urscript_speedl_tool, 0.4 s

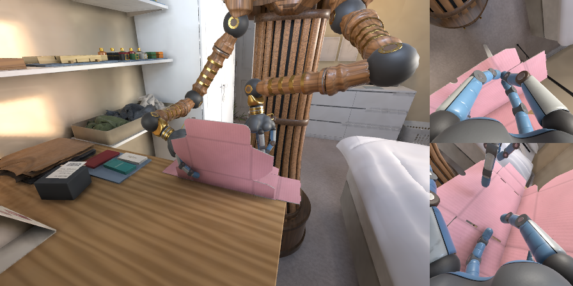R -41 415 712, 81 52 -28, -37 8 -92, 195, tips 0 -149 154, 10 0 179, -3 89 177, -43 0 177. L 199 412 751, 14 95 -27, 98 -16 -6, 128, tips 0 9 179, 13 0 181, 0 -138 162, -13 0 181. Base. Camera 1235, 0 42 91, 100 1 0

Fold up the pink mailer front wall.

speedl(in_tool([0.000, 0.000, 0.000, 0.00, 0.00, 0.00]), a=5) # right
rq_move(0) # right
set_thumb([0.000, 0.000, 0.000]) # right
set_index([0.000, 0.000, 0.000]) # right
set_middle([0.000, 0.000, 0.000]) # right
set_ring([0.000, 0.000, 0.000]) # right
speedl(in_tool([0.192, 0.024, 0.030, 0.33, 0.33, -0.44]), a=5) # left
rq_move(86) # left
set_thumb([0.000, 0.000, 0.000]) # left
set_index([0.000, 0.000, 0.000]) # left
set_middle([0.000, 0.000, 0.000]) # left
set_ring([0.000, 0.000, 0.000]) # left
set_base([0.000, 0.000, 0.000])
